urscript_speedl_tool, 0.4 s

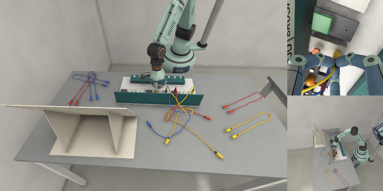R 77 617 612, 7 99 -10, 27 7 96, 3, tips 0 -9 132, 8 5 132, -8 5 132. Base. Camera 688, -2 74 67, 100 2 0

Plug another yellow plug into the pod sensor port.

speedl(in_tool([0.001, 0.001, -0.004, 0.00, 0.00, 0.00]), a=5)
rq_move(255)
set_thumb([0.000, -0.002, 0.003])
set_index([0.000, 0.001, 0.003])
set_middle([0.000, 0.000, 0.001])
set_base([0.000, 0.000, 0.000])
